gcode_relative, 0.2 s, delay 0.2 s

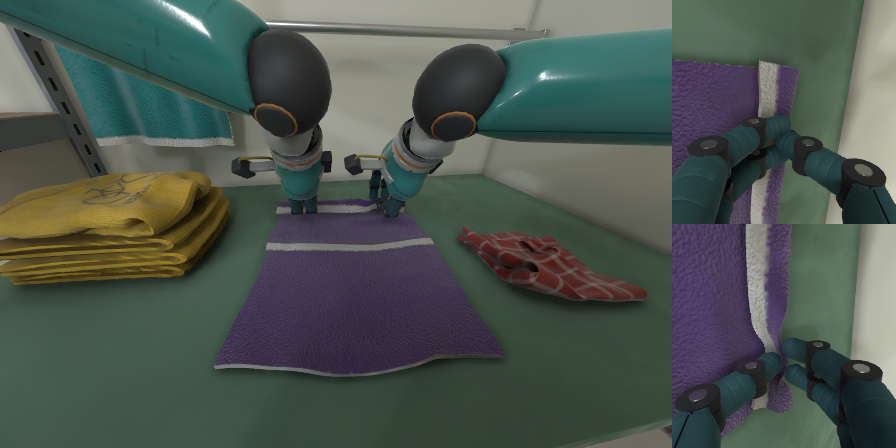R 590 -84 895, 70 9 -71, 70 9 71, 0, tips 0 -10 146, 12 7 148, -12 8 148. L 577 56 901, 70 7 -71, 70 8 71, 0, tips 0 3 143, 12 -3 146, -12 -2 145. Base. Head 0 30. Camera 199 0 1063, 87 0 -50, 0 -100 0

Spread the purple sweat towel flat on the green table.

T1 G91 G1 X0.0 Y0.0 Z0.0 A0.0 B0.0 C0.0 S0.0
T2 G91 G1 X2.6 Y0.2 Z4.7 A-0.9 B6.8 C0.0 S18.1
T2 M100 (thumb) 0.0 11.7 1.1
T2 M100 (index) 0.0 -10.7 0.7
T2 M100 (middle) 0.0 -11.1 1.0
